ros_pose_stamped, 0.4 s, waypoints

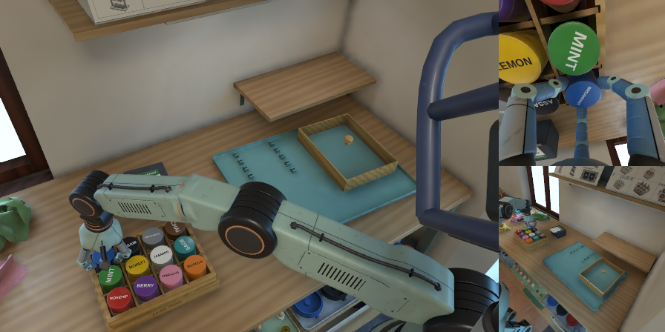R 642 349 78, 12 6 -99, 78 61 13, 47, tips 0 -30 145, 27 17 146, -28 16 146. Base. Camera 15 490 974, 50 -50 -71, -66 -75 5
pose: {position: {x: 0.6422, y: 0.3486, z: 0.0778}, orientation: {x: 0.436, y: 0.897, z: 0.052, w: 0.040}}
gripper: {position: 0.0468}
thumb: {thumb_x: 0.0000, thumb_y: -0.0301, thumb_z: 0.1455}
index: {index_x: 0.0273, index_y: 0.0165, index_z: 0.1458}
middle: {middle_x: -0.0278, middle_y: 0.0162, middle_z: 0.1457}
base: {forward: 0.0000, left: 0.0000, turn_left: 0.000}

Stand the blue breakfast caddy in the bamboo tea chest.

pose: {position: {x: 0.6420, y: 0.3477, z: 0.0889}, orientation: {x: 0.436, y: 0.897, z: 0.052, w: 0.040}}
gripper: {position: 0.0587}
thumb: {thumb_x: 0.0000, thumb_y: -0.0383, thumb_z: 0.1459}
index: {index_x: 0.0337, index_y: 0.0196, index_z: 0.1464}
middle: {middle_x: -0.0342, middle_y: 0.0194, middle_z: 0.1463}
